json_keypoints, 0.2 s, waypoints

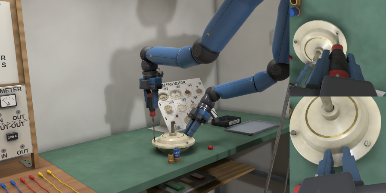R 507 -112 64, 35 58 -74, 86 -51 1, 19. L 616 20 214, 0 0 -100, 98 -21 0, 30. Base. Camera -80 1169 438, 53 -84 -14, -85 -53 -6
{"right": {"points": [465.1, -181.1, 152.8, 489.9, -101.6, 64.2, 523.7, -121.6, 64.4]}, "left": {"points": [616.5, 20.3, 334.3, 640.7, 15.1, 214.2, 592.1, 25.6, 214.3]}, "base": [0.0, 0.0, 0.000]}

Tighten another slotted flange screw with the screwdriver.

{"right": {"points": [466.6, -180.4, 150.8, 490.1, -101.2, 61.5, 524.2, -121.2, 61.5]}, "left": {"points": [617.8, 19.7, 328.9, 622.0, 9.4, 209.0, 614.3, 28.1, 208.8]}, "base": [-0.4, 0.0, 0.000]}
